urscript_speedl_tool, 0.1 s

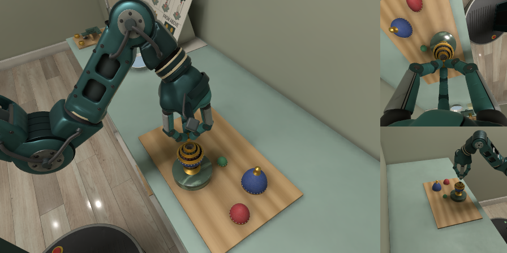R -28 388 337, 0 100 0, -94 0 35, 5, tips 0 -10 152, 9 5 152, -9 5 152. Camera 557, -4 74 68, 100 6 0

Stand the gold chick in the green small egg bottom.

speedl(in_tool([0.002, 0.000, 0.032, 0.00, 0.00, 0.00]), a=5)
rq_move(255)
set_thumb([0.000, 0.000, 0.000])
set_index([0.000, 0.000, 0.000])
set_middle([0.000, 0.000, 0.000])
